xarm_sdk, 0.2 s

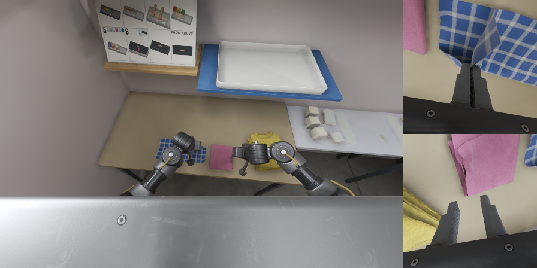R 423 -186 890, 38 13 -91, 10 98 19, 30. L 473 47 857, 33 -12 -94, 12 99 -9, 2. Base. Head 0 60. Camera 117 0 1621, 50 0 -87, 0 -100 0
right.set_servo_cartesian([422.6, -186.2, 890.0, 168.5, 21.2, 170.0])
right.set_gripper_position(231)
left.set_servo_cartesian([473.4, 46.6, 856.9, -174.7, 19.9, 175.1])
left.set_gripper_position(15)
base.move(0.0, 0.0, 0.0)
head.move(0.1, 60.0)

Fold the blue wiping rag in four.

right.set_servo_cartesian([422.4, -186.1, 890.2, 168.5, 21.2, 169.9])
left.set_servo_cartesian([470.4, 27.9, 842.8, -178.0, 20.1, 174.5])
left.set_gripper_position(36)
base.move(0.1, 0.0, 0.0)
